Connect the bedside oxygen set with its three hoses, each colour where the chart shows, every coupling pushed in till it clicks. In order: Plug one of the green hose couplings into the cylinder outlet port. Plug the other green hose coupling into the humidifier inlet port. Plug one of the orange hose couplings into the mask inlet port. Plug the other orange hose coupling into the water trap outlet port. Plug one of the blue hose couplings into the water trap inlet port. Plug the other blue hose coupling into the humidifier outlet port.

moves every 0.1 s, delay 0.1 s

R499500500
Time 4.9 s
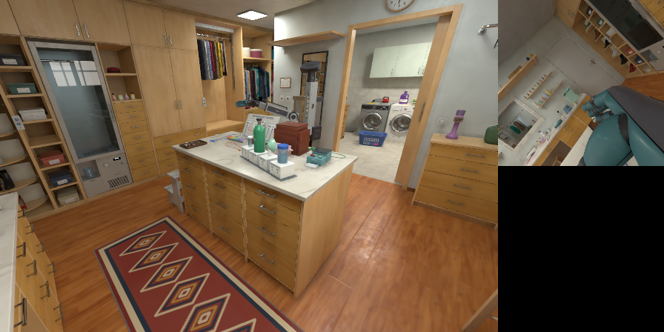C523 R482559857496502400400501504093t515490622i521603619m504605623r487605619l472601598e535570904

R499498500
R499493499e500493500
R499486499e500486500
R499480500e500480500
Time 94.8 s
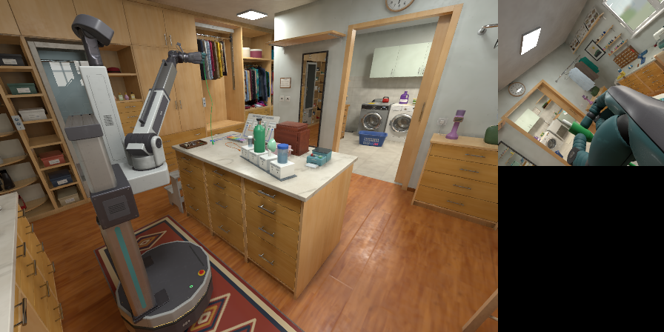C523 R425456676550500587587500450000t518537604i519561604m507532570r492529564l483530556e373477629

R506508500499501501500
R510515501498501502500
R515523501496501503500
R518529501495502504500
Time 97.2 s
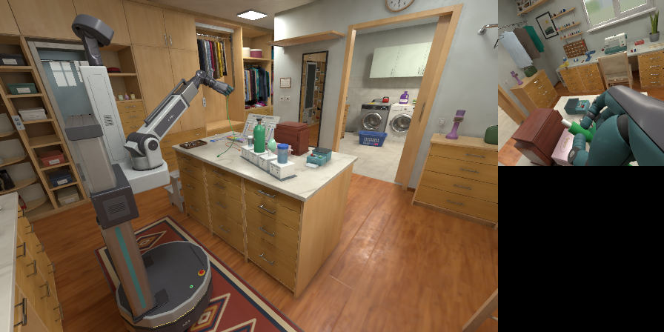C523 R476521627553556564573508432000t518538605i519559603m507532570r492529564l483530556e418510595

R525525464493503506500
R524526465494503506500
R524527465494503505500
R523529465493503505500
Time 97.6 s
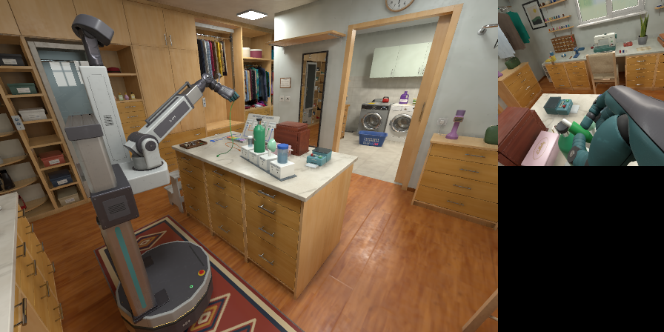C523 R486532611550566556569508428000t519538605i519559603m507532570r492529564l483530556e427516585

R522530466493503506500
R522530466494503506500
R522532466494503505500
R520533467494503505500
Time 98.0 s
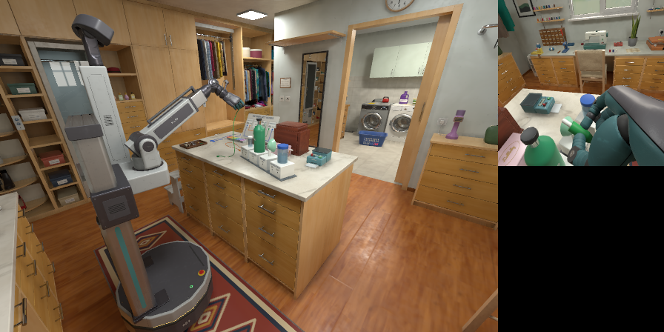C523 R494545595546575548566508425000t519538605i519559603m507532570r492529564l483530556e436523576

R519534468494503505500
R519535468494503505500
R518536469494503505500t503526475i505479484
R517538470495503504500
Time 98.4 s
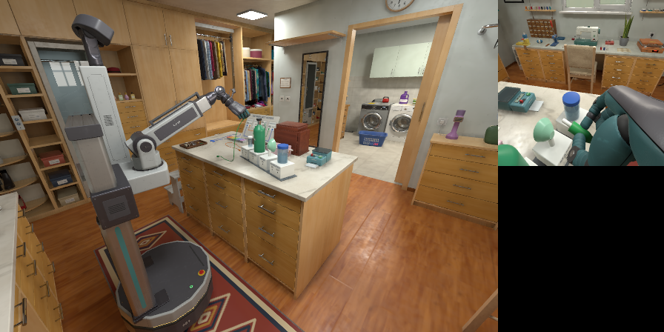C523 R502560580541582540562506422000t519538605i519559603m507532570r492529564l483530556e443533567

R516540471495502504500
R515541472494502505500
R514542474495503504500
R513543476495503504500
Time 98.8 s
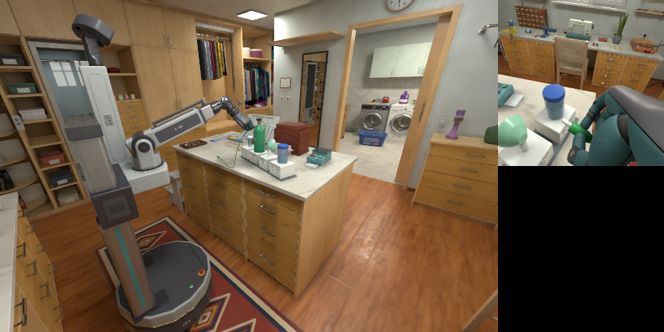C523 R508578567537587532560505420000t519538605i519559603m507532570r492529564l483530556e450546560

R512545478495502504500
R512546480495502504500
R511547482495502504500
R509549483496502504500
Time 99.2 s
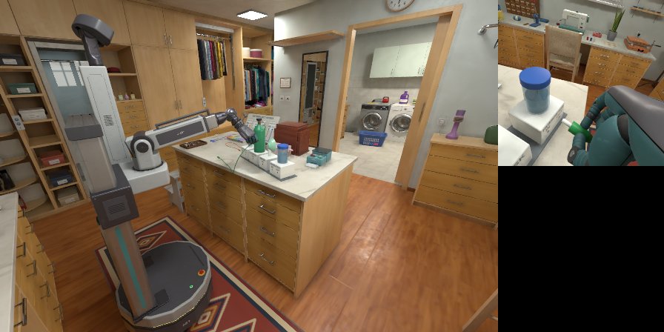C523 R512597557532591525557503418000t519538605i519559603m507532570r492529564l483530556e456560556

R508550485496502503500
R508550486496502503500
R507550487496502503500
R506548488497502503500t503526474i505479485
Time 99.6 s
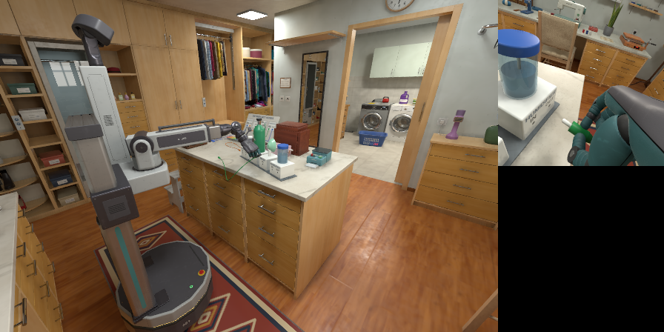C523 R515619550528594520555501416000t519538605i519559603m507532570r492529564l483530556e461577553

R505539491497501503500
R504529493
R503520496499501501500
R501512498
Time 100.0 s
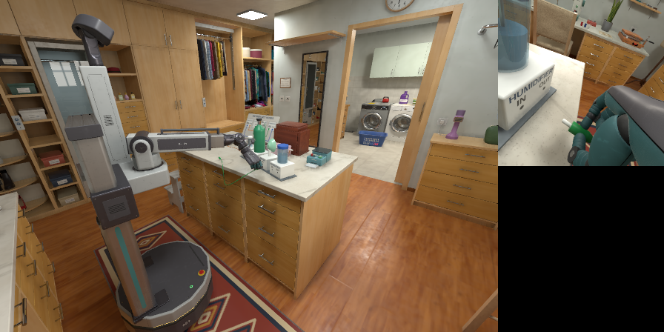C523 R517634546525595516553500415000t518538605i519559603m507532570r492529564l483530556e463588552

R501506500t503525475i505480487
Rt502522480i503484491m500500499r500499498l500501499
Rt501518483i502488494m500499498r500499497l500500498
Rt501514487i502492497m500500499r500499498
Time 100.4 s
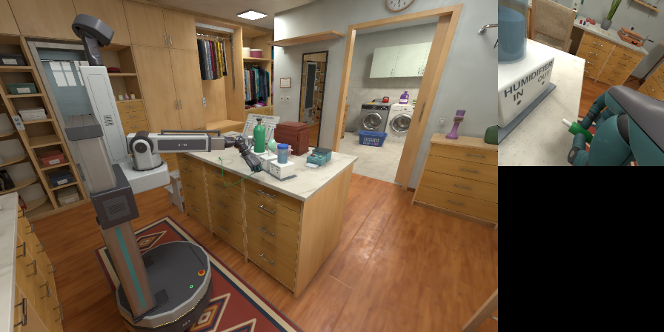C523 R517636546525595516553500415000t518538605i519559604m507532569r492529563l483531556e464589552

Ri500491496l501500501
Rr499501500
R500501500i500489494r499501501
hold
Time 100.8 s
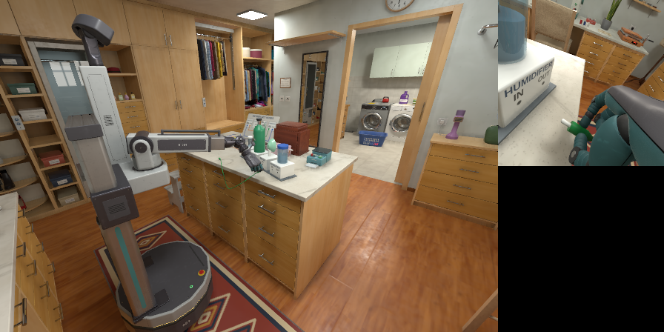C523 R517636546525595516553500415000t517538603i519561605m507532569r492528562l483531555e464589552

R500502501
R500502501
hold
Rt503513490i501488493m500500501l501500501
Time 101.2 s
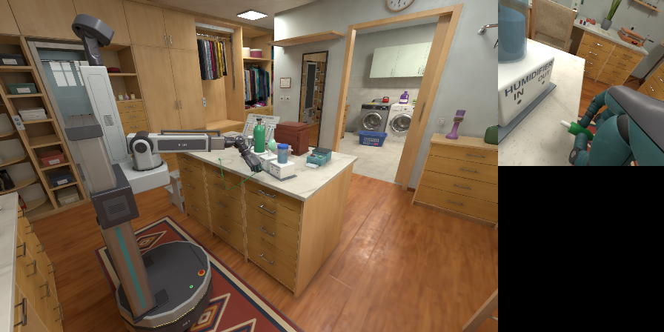C523 R517636546525595516553500415000t517538603i520561605m507532569r492529563l483531556e463589552

hold
hold
hold
hold
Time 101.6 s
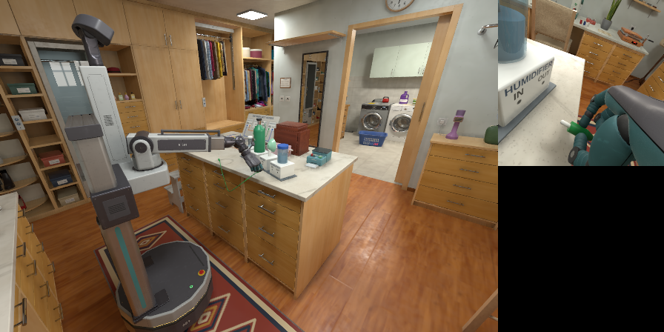C523 R517636546525595516553500415000t518538603i521561605m507532570r492529563l483531556e463589552

hold
hold
hold
hold
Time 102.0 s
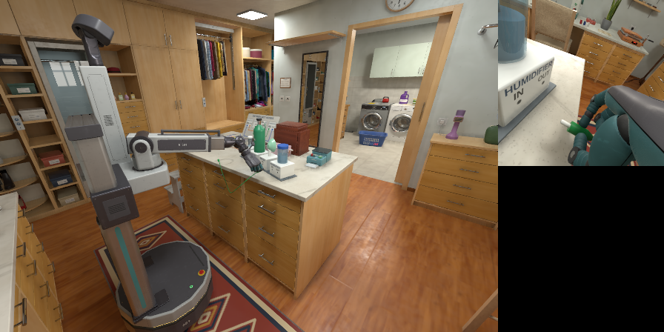C523 R517636546525595516553500415000t518538603i521561605m507532570r492529563l483531556e463589552

hold
hold
hold
hold
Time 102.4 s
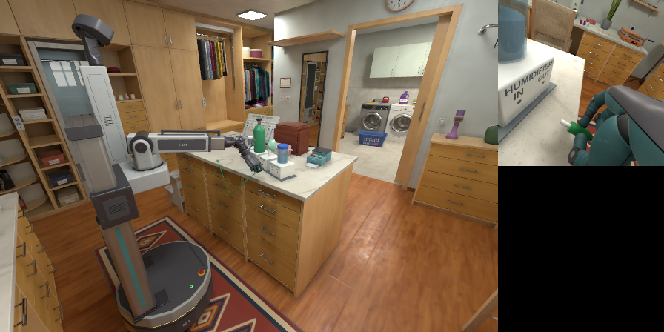C523 R517636546525595516553500415000t518538603i521561605m507532570r492529563l483531556e463589552

Rt503513491i500488493
hold
hold
hold
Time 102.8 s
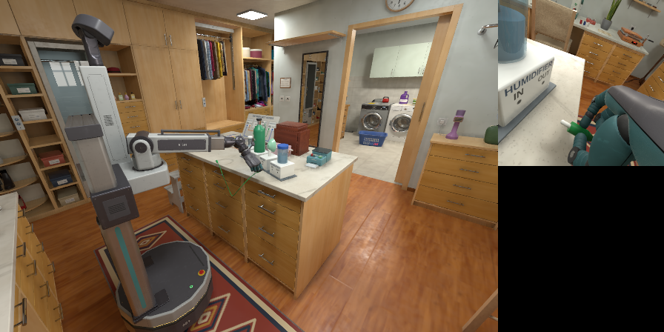C523 R517636546525595516553500415000t518537603i519560604m507532570r492529563l483531556e463589552

hold
hold
hold
hold
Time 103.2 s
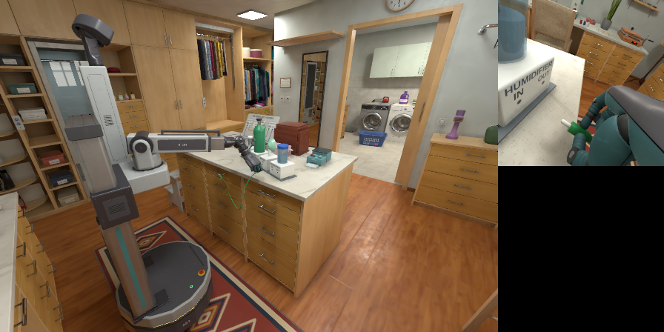C523 R517636546525595516553500415000t519537603i519560604m507532570r492529563l483531556e463589552

hold
Rt500512494i502489493
Rt500511496i502490494r500500499
Rt498495505i500500502m499504517r499502514l499502515
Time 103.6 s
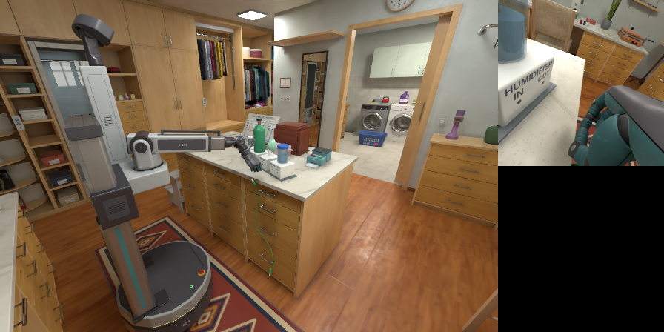C523 R517636546525595516553500415000t519544600i520554601m507532570r492529563l483531556e463589552

Rt499497504i500498501
Rt499499503i500498500
Rt500503498i501495497m500502504r500501503l500501504
Rt502514489i503486489m500499497r500500497l501499498
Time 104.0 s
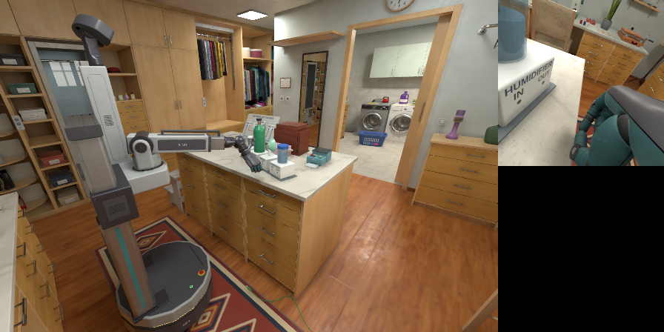C523 R517636546525596516553500415000t518542604i520554603m506536586r491531578l481532570e463589552

Rt501509493i502490493m501498496r501499496l502500496
Rt501505498i501495497m500499497r500499497l502500497
R498499494t500501499i500499498
R495495486500500501500t500493502i499508501m500501502r500500501l500500502
